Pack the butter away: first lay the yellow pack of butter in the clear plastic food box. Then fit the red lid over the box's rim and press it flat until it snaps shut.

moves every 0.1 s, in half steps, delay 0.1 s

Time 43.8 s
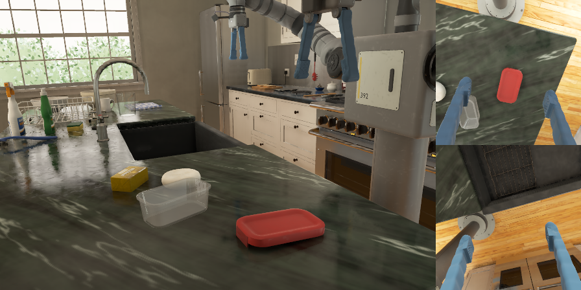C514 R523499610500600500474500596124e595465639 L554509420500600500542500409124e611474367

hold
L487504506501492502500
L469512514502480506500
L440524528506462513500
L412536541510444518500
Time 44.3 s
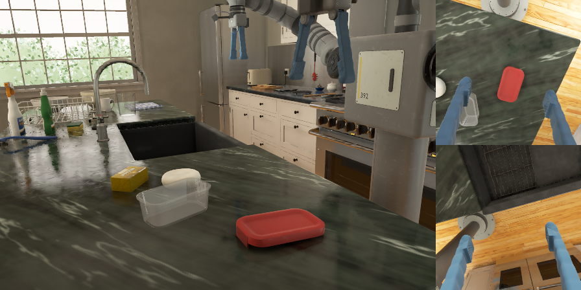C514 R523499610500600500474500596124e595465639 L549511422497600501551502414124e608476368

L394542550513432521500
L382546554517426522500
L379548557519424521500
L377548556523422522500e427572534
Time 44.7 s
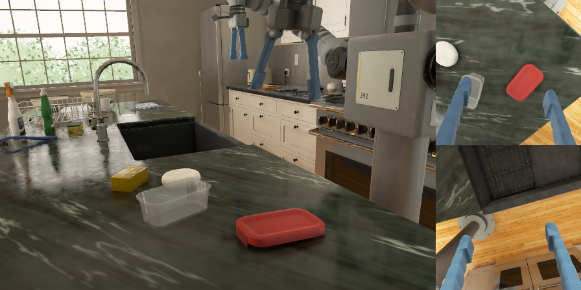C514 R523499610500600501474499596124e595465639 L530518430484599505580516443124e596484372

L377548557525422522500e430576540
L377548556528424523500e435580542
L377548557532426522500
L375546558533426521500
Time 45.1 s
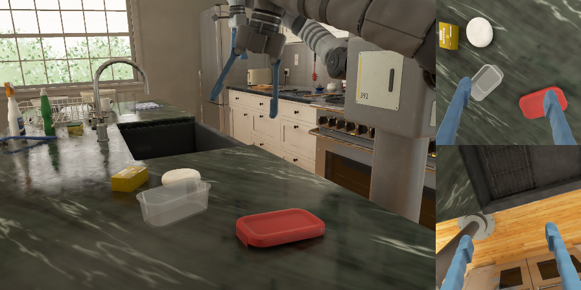C514 R523499610500600501474499596124e595465639 L509527440469595509594532487124e584497380

L375546558537426518500
L375548558539428518500
L371550557543430518500
L370554560545430518500e459564564
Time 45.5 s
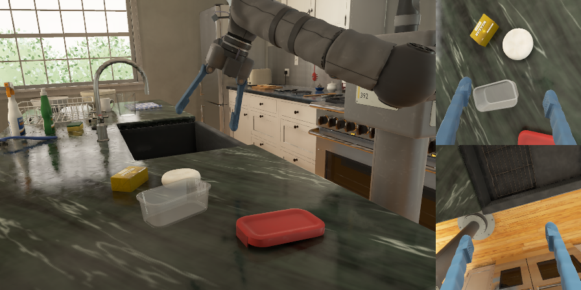C514 R523499610500600501474499596124e595465639 L488535450456589513586538535124e574510390

L364556561547432517500e460550568
L361558565548436515500e460538577
L359560565548440515500e459538587
L357562566548444515500e460534597
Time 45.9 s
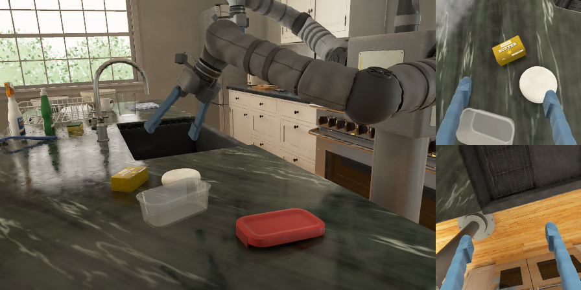C514 R523499610500600501474499596124e595465639 L464545461443581517562527574124e567517404

L361560565548448513500e462532611
L364560561546452513500
L381552554539460511500
L406544543530470510500
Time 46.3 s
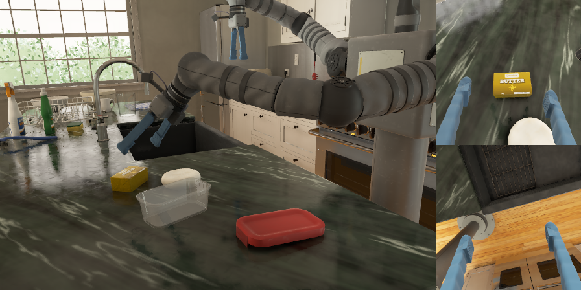C514 R523499610500600501474499596124e595465639 L441555471434572520536507593124e560521425

L440528528519480507500
L469516514
hold
hold
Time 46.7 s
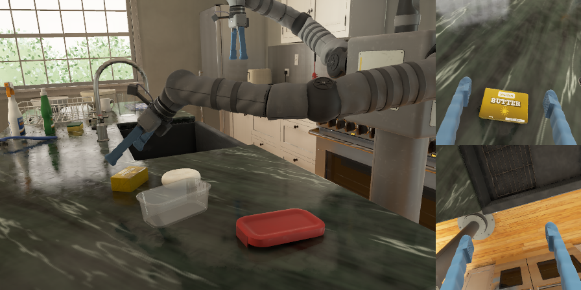C514 R523499610500600501474500596124e595465639 L433559475430569520528500596124e558521437

hold
L499502498
L500520500
L500542500e502514499
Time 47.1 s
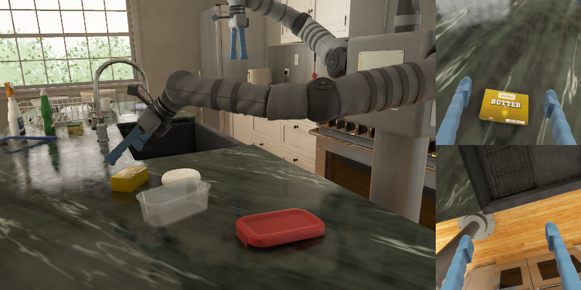C514 R523499610500600500474500596124e595465639 L433560475430568520528500596124e558522437

L501566502
L499576502
L499570502
L499556502
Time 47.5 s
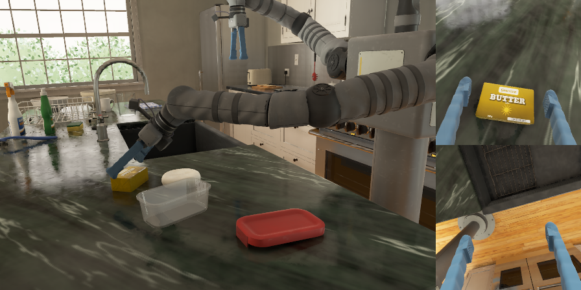C514 R523499610500600500474500596124e595465639 L433571475430568520528500596124e559526439

L501534502
hold
hold
L500500500500500500460
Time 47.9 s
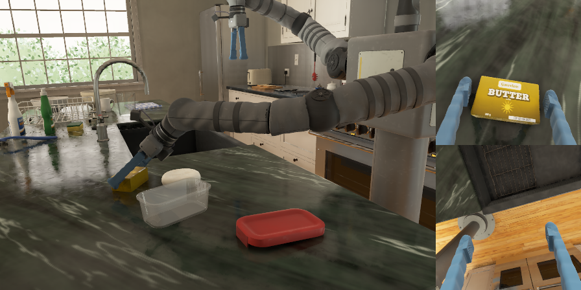C514 R523499610500600500474500596124e595465639 L433576475430568520528500596124e559528440

hold
hold
hold
hold
hold
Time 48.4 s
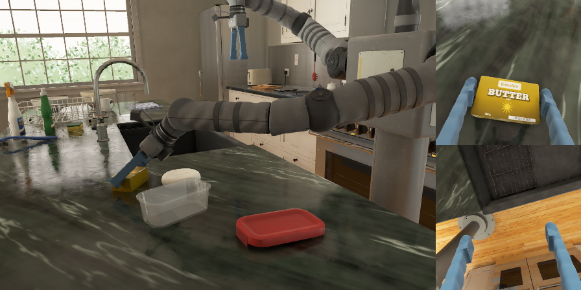C514 R523499610500600500474500596124e595465639 L433576475430568520528500596107e559528440

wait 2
L501478498
L503452495500502500500
L506414492500504500500
L512390486499506498500
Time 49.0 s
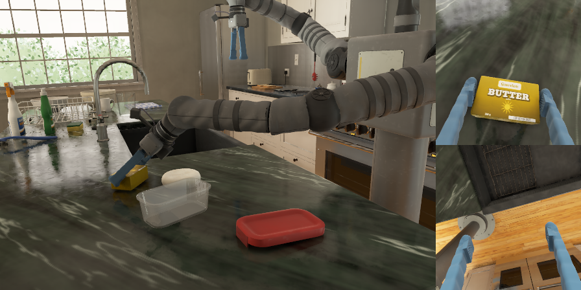C514 R523499610500600500474500596124e595465639 L433571475430568520528501596107e559526437

L528386467499512496500
L546400445498520494500
L568434419498528494500
L580464403498534494500
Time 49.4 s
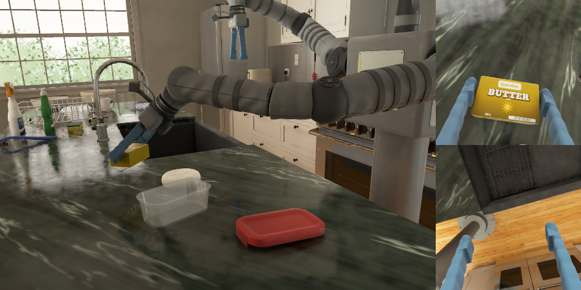C514 R523499610500600500474500596124e595465639 L438553468433570525535501593107e561519421

L588488395498538494500
L589498392498538494500
L589500392498540494500
L589502394499540496500
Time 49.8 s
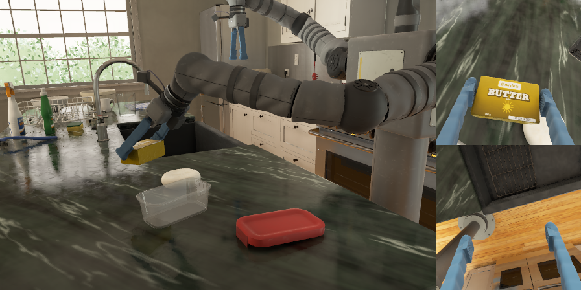C514 R523499610500600500474500596124e595465639 L453551451441572537554501584107e570522399

L588510397501538498500e562516415
L582518403502536499500
L566524420502528499500
L547526442502522499500
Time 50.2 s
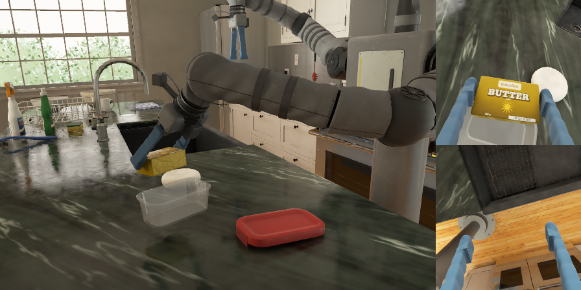C514 R523499610500600500474500596124e595465639 L467552434451572549571501570107e580524385

L528520467
L512510484500506500500
hold
hold
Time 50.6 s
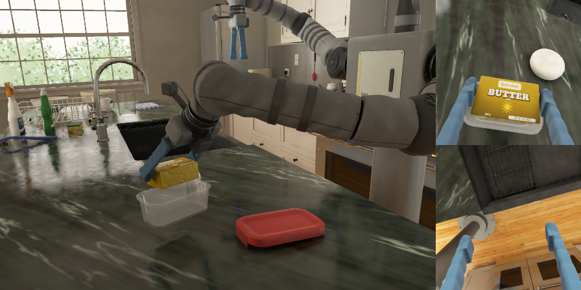C514 R523499610500600500474500596124e595465639 L472556428455572553576501565107e583526383

hold
L502516499
L502532499
L502558499
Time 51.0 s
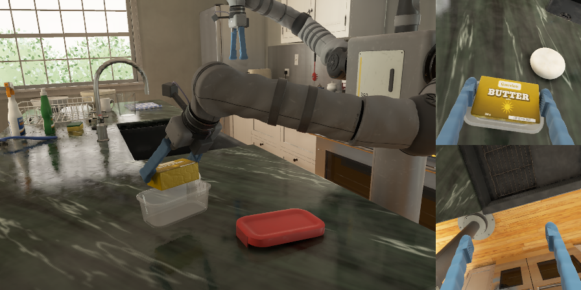C514 R523499610500600500474500596124e595465639 L472558428455572552576501565107e583527383

L499570498
L500572500
L500560500
L501546502
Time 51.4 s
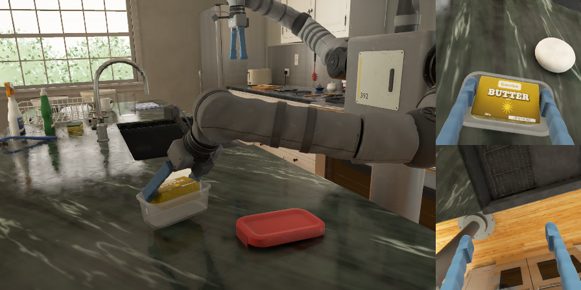C514 R523499610500600500474500596124e595465639 L472570428455572553576501565107e584532384

L500534500
L500522500
L500512500500500500510
L500504500500500500505
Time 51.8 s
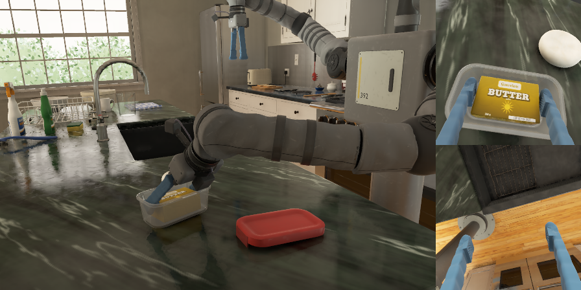C514 R523499610500600500474500596124e595465639 L472574428455572553576501565107e585535384

hold
hold
hold
hold
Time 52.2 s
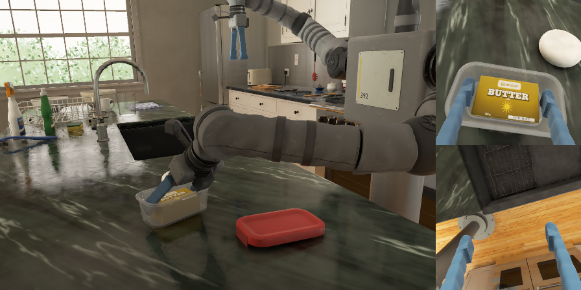C514 R523499610500600500474500596124e595465639 L472574428455572553576501565112e584535384

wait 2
L500478500
L500452500
L502412499
L508390498501496496511
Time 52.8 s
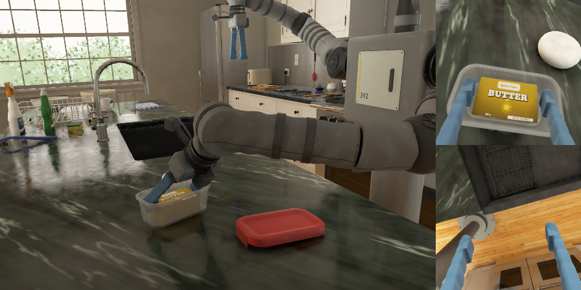C514 R523499610500600500474500596124e595465639 L472570428455572553576501565112e584531383

L533394486499482484500
L561418473497466470500
L584456460494452460500e536454454
L593486456493446456500e541464456
